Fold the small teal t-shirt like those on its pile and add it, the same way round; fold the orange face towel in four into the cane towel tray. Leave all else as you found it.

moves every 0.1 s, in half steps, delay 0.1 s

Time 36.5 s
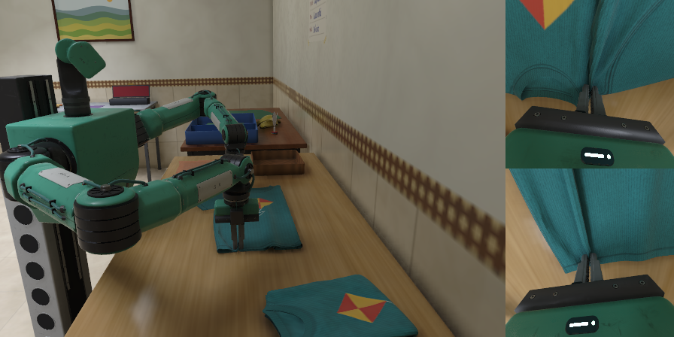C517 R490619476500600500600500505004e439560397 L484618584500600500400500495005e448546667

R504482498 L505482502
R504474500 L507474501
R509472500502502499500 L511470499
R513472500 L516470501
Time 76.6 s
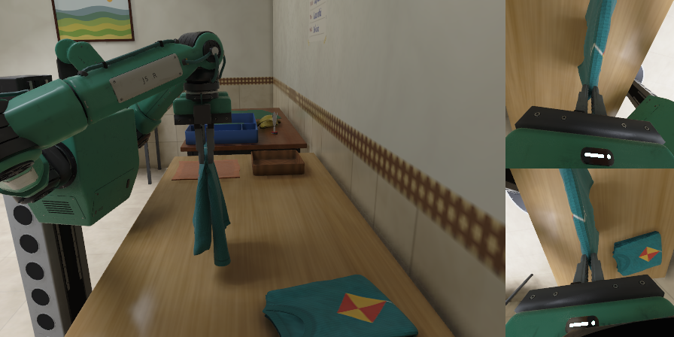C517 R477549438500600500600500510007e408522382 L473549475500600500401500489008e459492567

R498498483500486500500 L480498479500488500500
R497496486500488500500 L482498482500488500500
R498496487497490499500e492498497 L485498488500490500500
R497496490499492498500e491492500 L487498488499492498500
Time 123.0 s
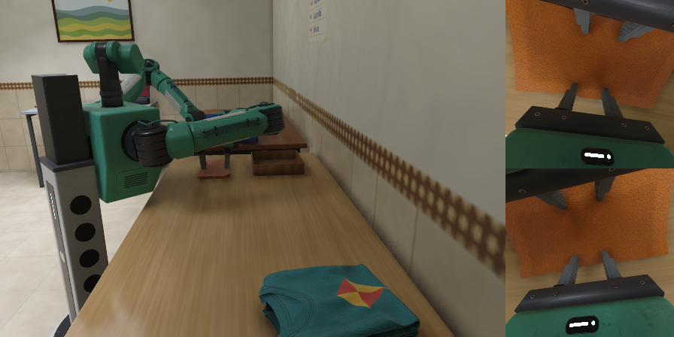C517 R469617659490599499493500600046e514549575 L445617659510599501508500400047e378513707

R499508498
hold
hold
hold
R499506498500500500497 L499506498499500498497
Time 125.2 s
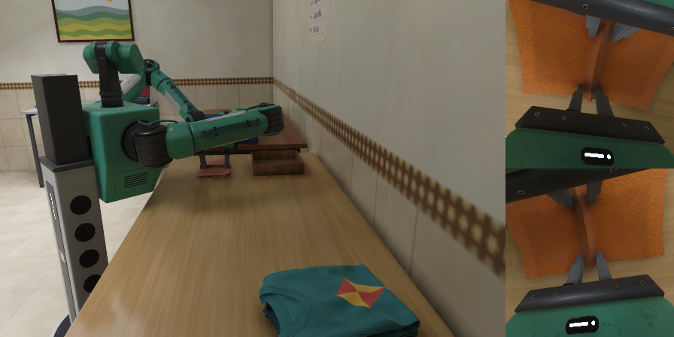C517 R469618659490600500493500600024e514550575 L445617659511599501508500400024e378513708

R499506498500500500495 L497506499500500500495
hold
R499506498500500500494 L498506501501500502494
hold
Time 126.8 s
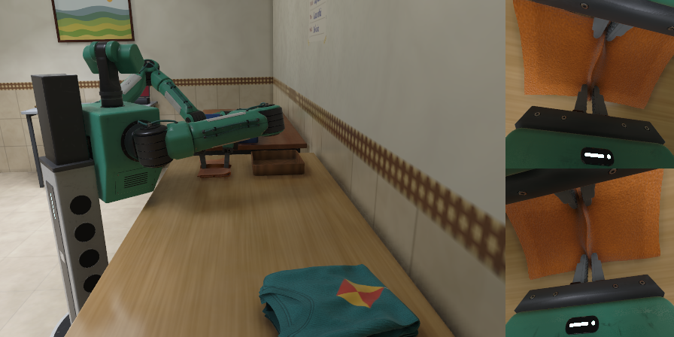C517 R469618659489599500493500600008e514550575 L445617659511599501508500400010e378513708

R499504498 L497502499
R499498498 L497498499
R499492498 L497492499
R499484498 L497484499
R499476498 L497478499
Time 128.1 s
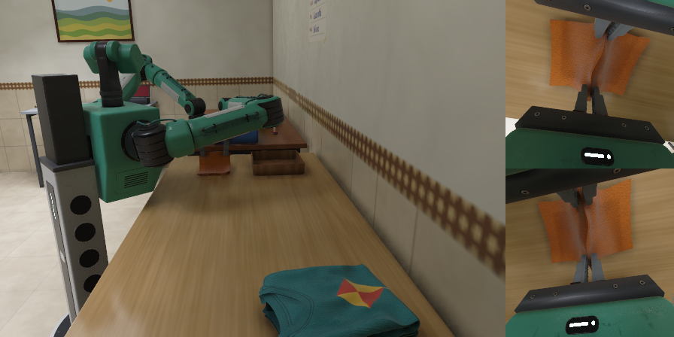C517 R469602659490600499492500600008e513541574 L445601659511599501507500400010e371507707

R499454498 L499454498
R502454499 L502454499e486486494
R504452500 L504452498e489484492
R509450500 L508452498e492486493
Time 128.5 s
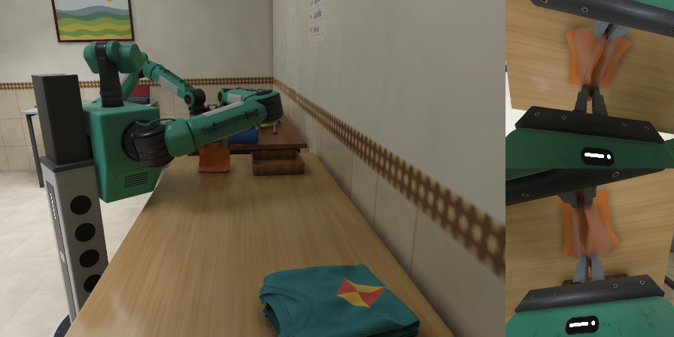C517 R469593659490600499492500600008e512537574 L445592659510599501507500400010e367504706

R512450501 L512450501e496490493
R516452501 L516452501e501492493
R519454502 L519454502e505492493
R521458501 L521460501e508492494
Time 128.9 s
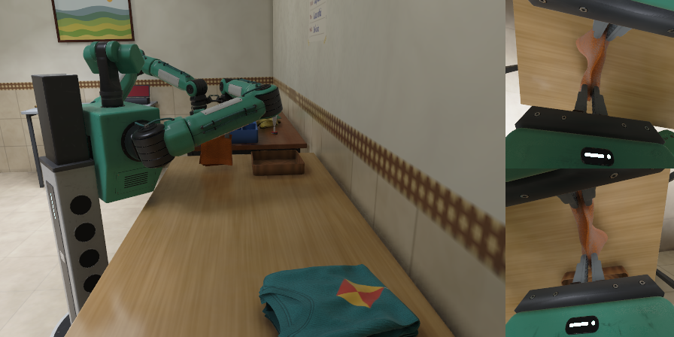C517 R472582659490600499492500600008e511533573 L447582659510599501507500400010e365501704

R521462501 L523466502e512494492
R521472503 L521472503
R524480503 L524478503
R527484504 L527484504
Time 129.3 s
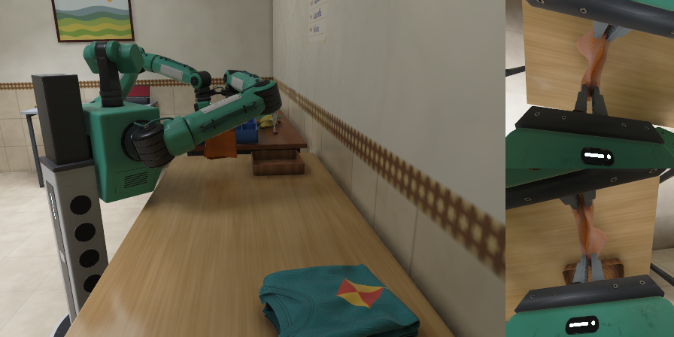C517 R476575660490600499493500600008e511530572 L452574660510599501507500400010e367499702

R529486503e499494498 L529488503
R531488504 L531490504
R534488505 L534490505
R537490506 L537490506
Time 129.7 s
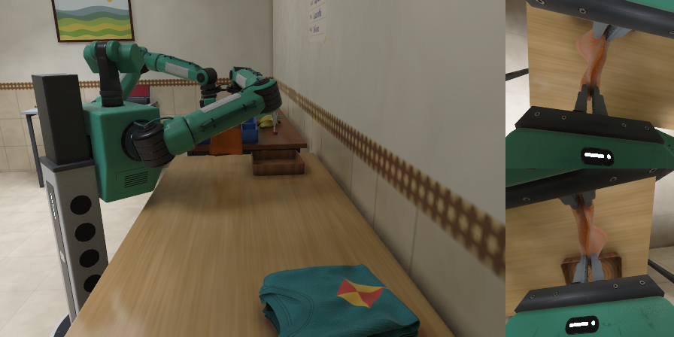C517 R483572661490599499492500600008e511529572 L459571661510600501507500400010e371499701

R539490507 L539492507
R542492508 L542492508e534506487
R543492510 L543492510e534506487
R545494509 L543494510e535510489
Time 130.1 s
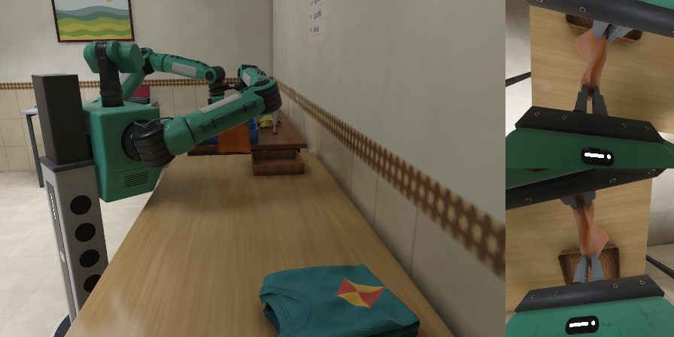C517 R491570663490599499492501600008e511529572 L467570663510600501507500400010e378500699

R545494509 L543496510e538514490
R545496509 L543496510e538514490
R544496511 L545496509e539514489
R544498511 L544498511e539516489
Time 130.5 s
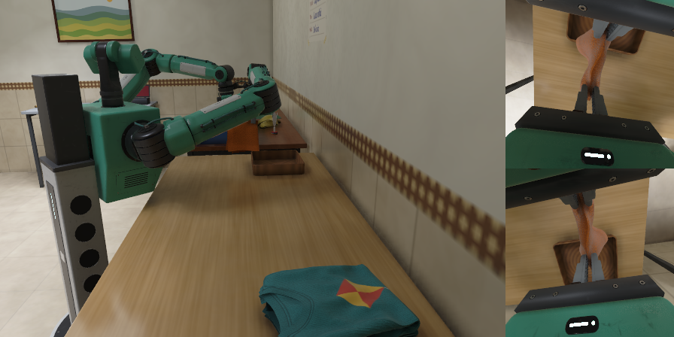C517 R501569666490599499492501600008e510530574 L477569666510600501507500400010e385502696

R544498511 L544500511e538518487
R544500511 L545500513e538520487
R545500513501500497500 L545502513e540522486
R546502515 L545502513e540522486
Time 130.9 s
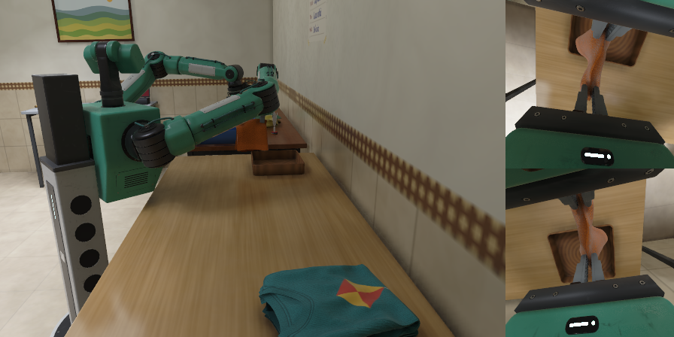C517 R511569669490599499492501600008e509531577 L487569669510600501507500400010e393505693

R546502515 L546504515e542524486
R547502514 L546504515e543526483
R546504515 L546504515e542526481
R542506512 L543506514e539526480
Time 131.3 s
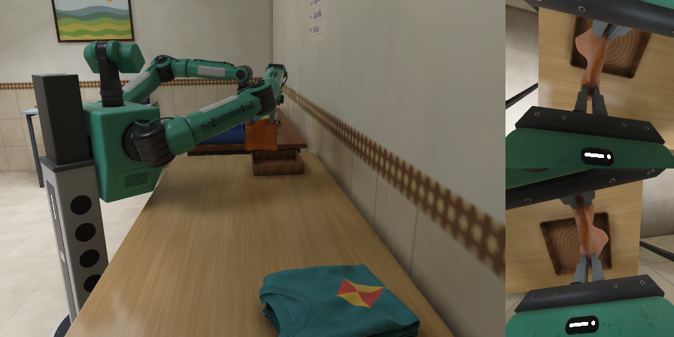C517 R522570672490600499493500600008e506532583 L497570672510600501508500400010e401509690

R538504512 L538506512
R532504511 L532506511
R528502511 L528502511
R524502508 L522502509
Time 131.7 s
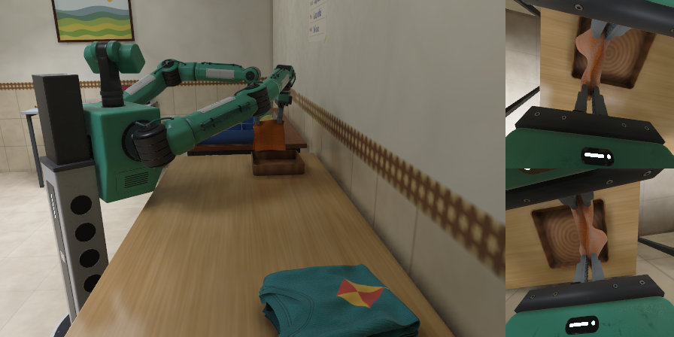C517 R530572675490600499493500600008e502534590 L506572675510600501508500400010e408513686

R519502506 L517502507
R513502503 L512502505
R506500499 L508502503
R503500496
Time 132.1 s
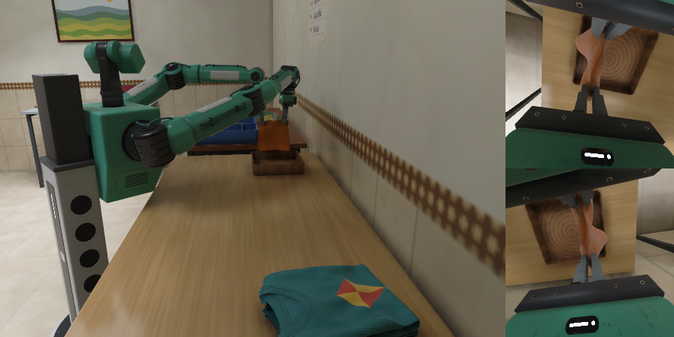C517 R535572677490600499492500600008e497535597 L511573677510600501508501400010e412517684

L499498498
hold
hold
hold
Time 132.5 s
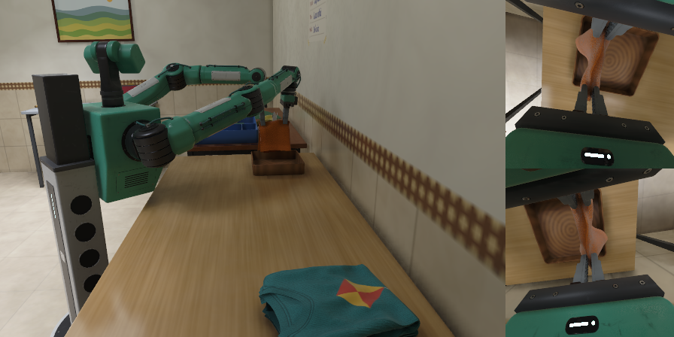C517 R536573677490600499493500600008e496536597 L512573677510599501508501400010e413517684

hold
R496498496
R495498494
hold
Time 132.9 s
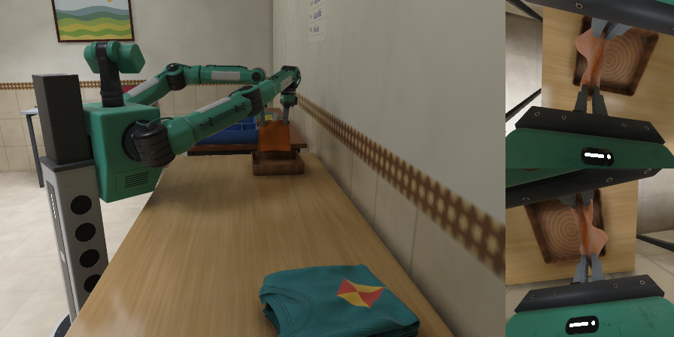C517 R536573677490600499493500600008e496536597 L512573677510599501508501400010e413517684

hold
hold
hold
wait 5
R496500496503500501500 L497500499502500499500
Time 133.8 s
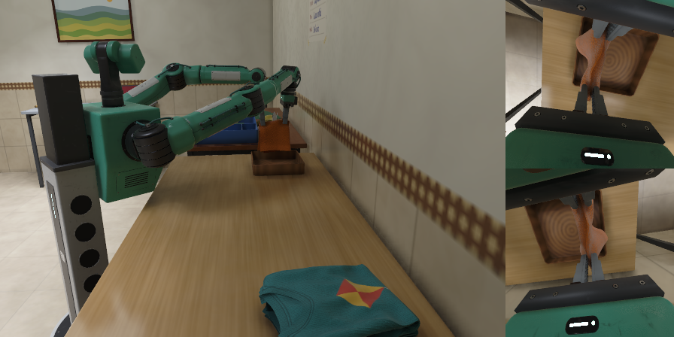C517 R536573677490600499493500600008e497536597 L512573677510599501508501400010e413517684

R496502497504500500500 L497502499504500500500
R498506496509500500500 L497504499507500501500
R497508499512500501500 L498508501512502501500
R499510498514500502500 L499510503513502500500
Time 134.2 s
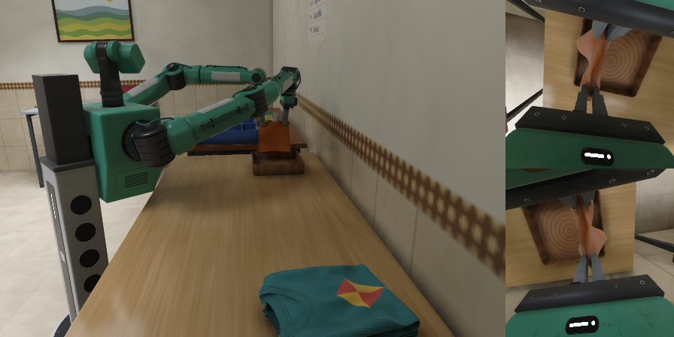C517 R536574677490599503493496600008e500536593 L512574678510599505507504400010e413517683

R497510499516502501500 L498510501516502501500
R498510501517502503500e527510464 L498510501516500501500e510494479
R498510501517500503500 L498512501516500501500
R498510501516500501500 L499510503518502500500
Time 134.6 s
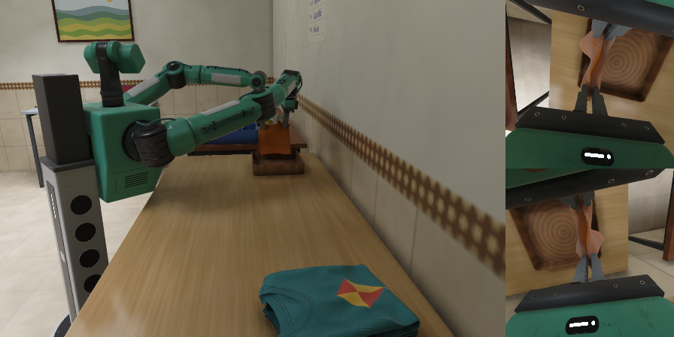C517 R536577678489598515494485599008e507538584 L512576678509598516506515401010e414515681

R498512501518502500500 L499510503518502500500
R500512500519502502500 L499510503516502501500
R500510500519502502500 L499510503516502501500
R498510501517500503500 L499510503518500500500
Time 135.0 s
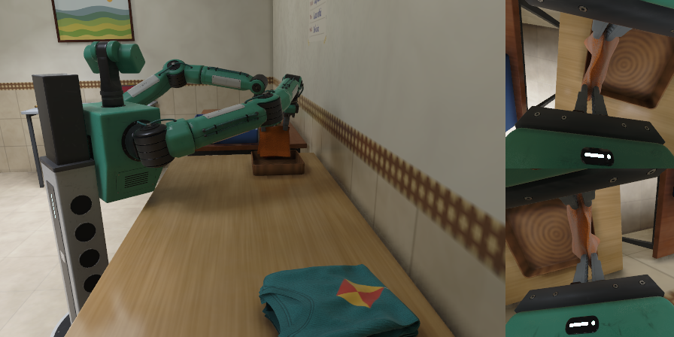C517 R536580678488596527495472596007e512541576 L512579679509596528505527404009e415514677

R496508502516500501500 L496510502518500500500
R498508501516502501500 L497508504516502501500
R498506501514502502500 L497506504512502501500
R498504501510500502500 L498506501509500500500
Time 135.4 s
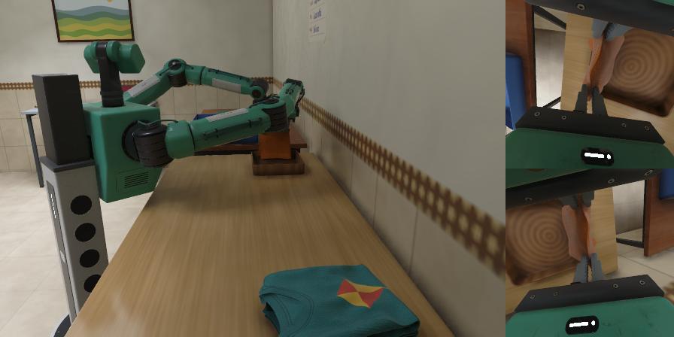C517 R536582678488592538496461592007e516545569 L513581679509592539504539408009e417513674

R498502501507500501500 L498504501506500499500
hold
hold
hold
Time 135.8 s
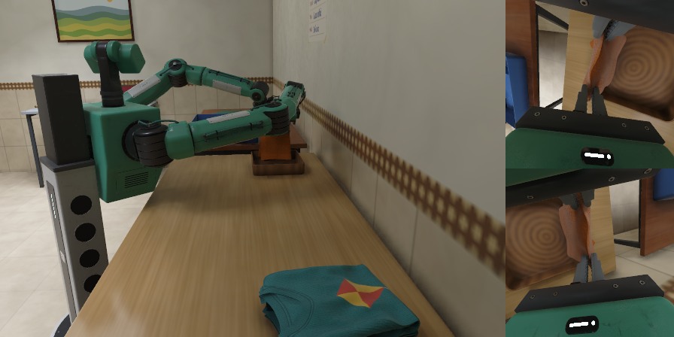C517 R537583678487590542496457590007e518547566 L513582679509590542504542409009e418513673

hold
hold
R496498502
R497496504
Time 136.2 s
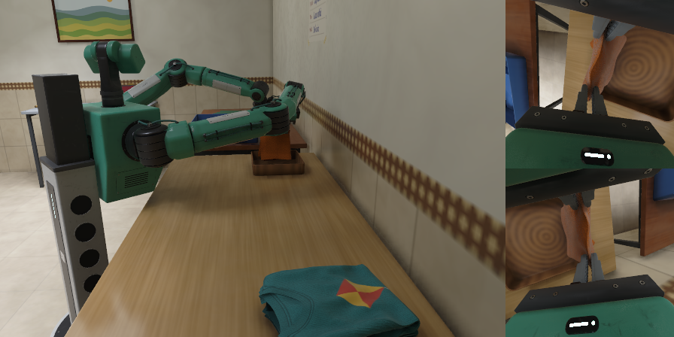C517 R537583678487590542496458590007e517547566 L513582679509590542504542409009e418513673

hold
hold
hold
hold
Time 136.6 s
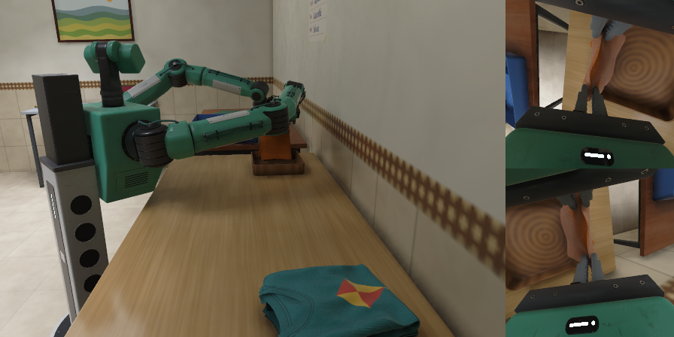C517 R537583679487590542496458590007e517547567 L513582679509590542504542409009e418513673

hold
hold
hold
hold
R496498500
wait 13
R498500501 L496502500
R498506501 L496506500
R496512502 L496512502
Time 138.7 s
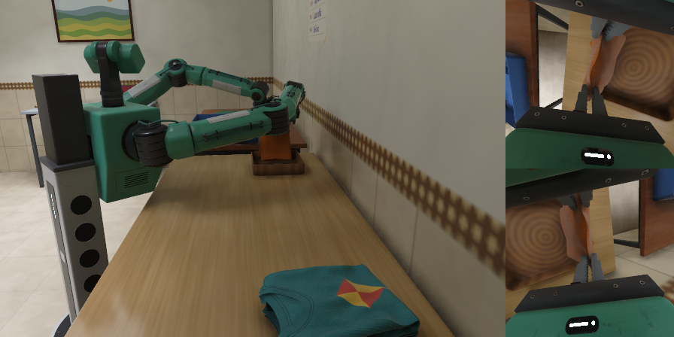C517 R537583679487590542496458590007e517547567 L513583679509590542504542409009e418513673

R497516499 L496514502
R497516499e499504503 L497516499e509510495
R498514496 L496514497
R497508490 L497510490
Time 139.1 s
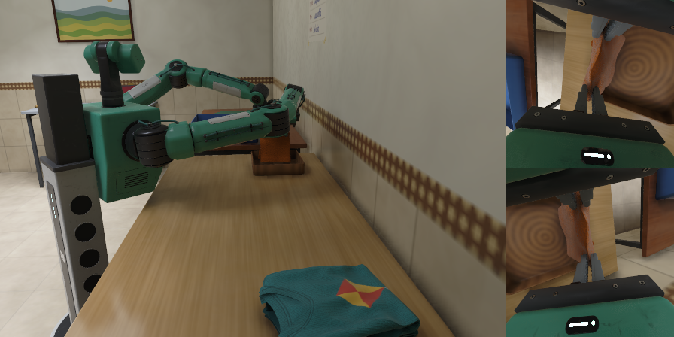C517 R537587679487590542496458591007e518548566 L513586680509590542504542409009e418514673

R497508481 L497506481e510518502
R498506474 L497506472e512524505
R499504467 L498506470
R499504467 L498504470
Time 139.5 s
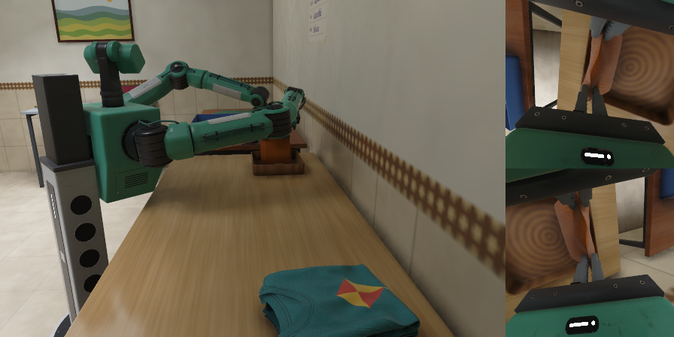C517 R537589675487590542496457590007e519549562 L513588676509590542504542409009e419516673

R498504470 L498504470
R497508472 L497508472
R497510477 L498512474
R500514478 L497514477
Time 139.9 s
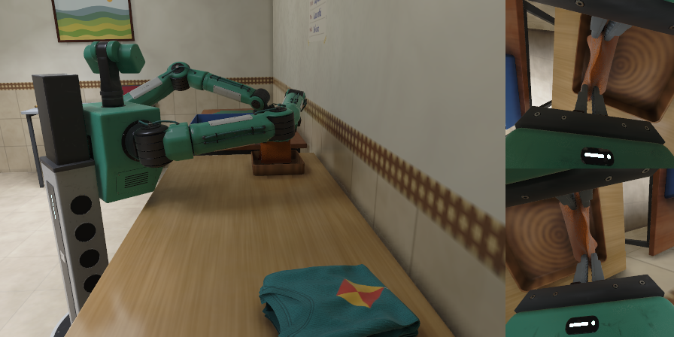C517 R537591669487590542496457590007e521550555 L513590669509590542504542409009e421516671

R498516479 L498516479
R498516479 L498518479
R498518479 L497518477
R498520479 L496518479
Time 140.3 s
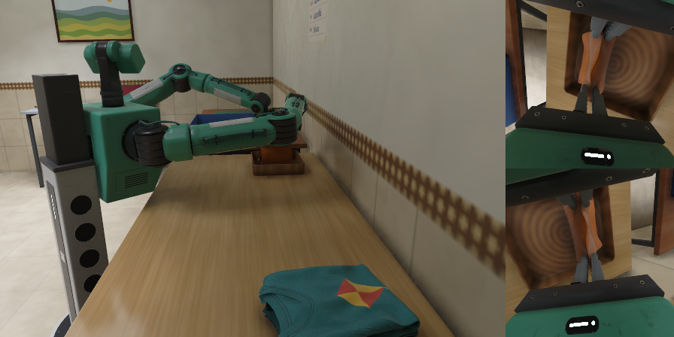C517 R537594664487590542496457590007e522552550 L513594665509590542504542409009e423518669

R498520479 L496518479
R498518479 L499518480e514530502
R498518479 L498518479e514532502
R498518479 L496520479
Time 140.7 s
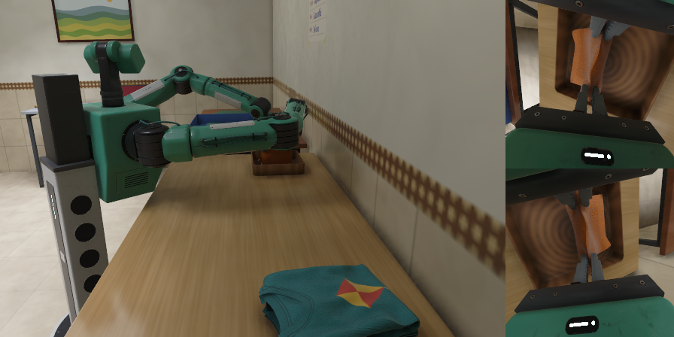C517 R537599659487590542496457590007e523555545 L513598660509590542504542409009e425521668

R498516479 L496518479
R498514479e502506481 L498516479
R498516479e502502486 L498516479
R498516479 L498516479
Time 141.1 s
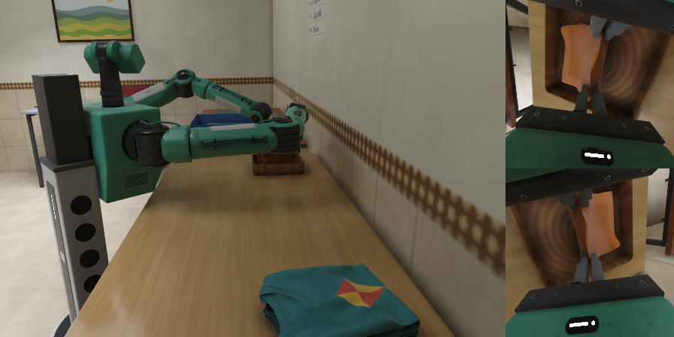C517 R537603655487590542496457590007e524556540 L514602655509590542504542409009e427524667

R497516481 L498516479
R499514480 L498514479
R498516479 L496516479e513522495
R498516479 L496516479e513528500
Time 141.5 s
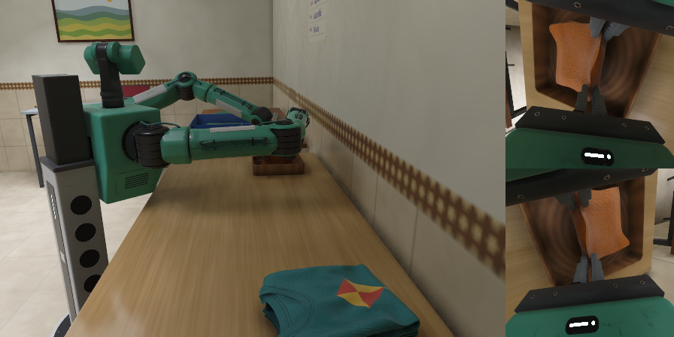C517 R538607650487590542496457590007e524558536 L514606651509590542504542409009e429526665

R499516480 L497516481e513528498
R497514481 L498514483
R499510485 L499510485
R499506489 L498506487
